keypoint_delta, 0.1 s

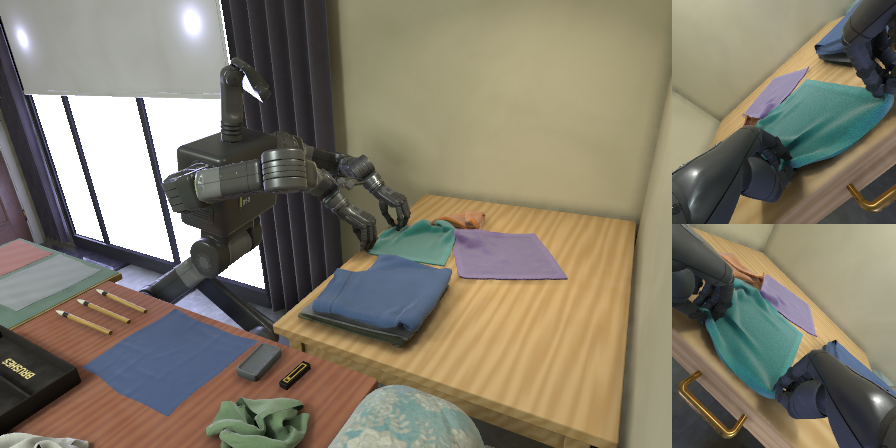R 46 606 1228, 7 100 -3, 93 -7 -36, 0, tips 17 47 123, 23 57 127, 4 52 125, -11 43 119, -28 49 109. L 152 618 1378, 14 99 -10, -78 17 60, 0, tips 19 -47 119, 24 -60 125, 4 -58 123, -12 -57 122, -27 -59 110. Base. Camera 1413, -3 40 92, 100 7 0

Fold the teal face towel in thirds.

R500500500500500500500500500t505535477i496469485m501488493r500500500l500500500 L498503502505500495505499495t502473485i496522491m501508497r500502500l500502500 B500500500
